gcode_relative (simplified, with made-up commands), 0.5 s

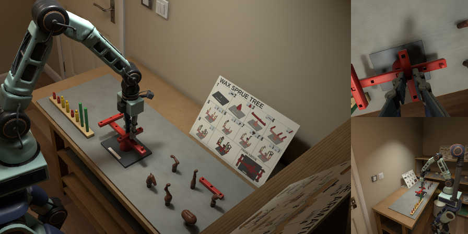R 454 -19 130, 0 0 -100, 16 -99 0, 17. Base. Camera -69 -1048 1164, 45 63 -63, 85 -53 8

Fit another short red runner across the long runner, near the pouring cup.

G91 G1 X0.9 Y0.3 Z-13.3 A0.0 B0.0 C0.0 S0.0
